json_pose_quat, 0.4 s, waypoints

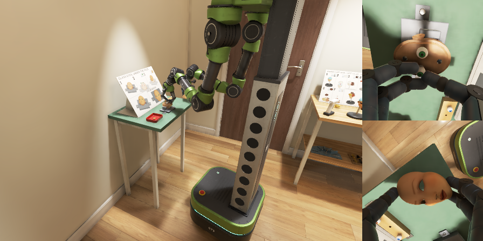R 533 -190 848, -1 0 -100, -94 34 1, 71, tips 0 -45 145, 12 43 146, -12 42 146. L 548 27 855, 0 0 -100, 98 17 0, 0, tips 0 7 127, 12 -13 129, -12 0 127. Base. Camera -299 1049 1381, 52 -72 -46, -81 -59 1
{"right": {"position": [0.533, -0.190, 0.848], "rotation": [0.003, 0.572, -0.820, -0.002], "gripper": 0.071, "thumb": [0.000, -0.045, 0.145], "index": [0.012, 0.043, 0.146], "middle": [-0.012, 0.042, 0.146]}, "left": {"position": [0.548, 0.027, 0.855], "rotation": [0.000, 0.643, 0.766, 0.000], "gripper": 0.000, "thumb": [0.000, 0.007, 0.127], "index": [0.012, -0.013, 0.129], "middle": [-0.012, 0.000, 0.127]}, "base": [0.000, 0.000, 0.000]}

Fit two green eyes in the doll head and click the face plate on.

{"right": {"position": [0.533, -0.190, 0.847], "rotation": [0.002, 0.573, -0.819, -0.003], "gripper": 0.056, "thumb": [0.000, -0.019, 0.142], "index": [0.012, 0.023, 0.143], "middle": [-0.012, 0.023, 0.143]}, "left": {"position": [0.547, 0.027, 0.856], "rotation": [-0.001, 0.643, 0.766, -0.001], "thumb": [0.000, 0.009, 0.128], "index": [0.012, -0.016, 0.129], "middle": [-0.012, -0.002, 0.127]}}
